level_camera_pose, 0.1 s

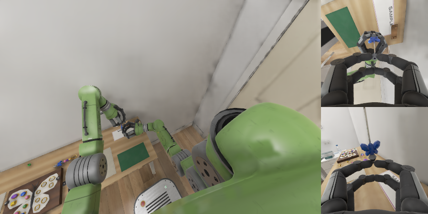R -268 690 362, -99 8 -11, -10 16 98, 3, tips 18 -11 131, 18 7 131, -18 6 130, -18 -6 130. L -240 573 373, 31 95 6, -21 0 98, 9, tips 18 12 131, 18 -13 131, -18 -6 131, -18 6 131. Base. Camera 802, 0 76 65, 100 0 0
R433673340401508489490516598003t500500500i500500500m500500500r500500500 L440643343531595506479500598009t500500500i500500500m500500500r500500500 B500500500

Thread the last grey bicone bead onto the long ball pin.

R433673340401508489490516598000t500509494i500486491m500489494r500512493 L440644343524597503479502598000t501493496i501515490m500512492r500488492
